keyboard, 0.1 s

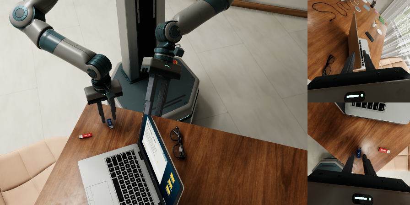R -182 1122 842, 3 100 -8, -94 1 -34, 32. L -6 910 704, -19 63 -75, -77 -57 -28, 32. Camera 1901, 0 77 63, 100 1 0

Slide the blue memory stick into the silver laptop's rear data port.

R> f2 L> a1
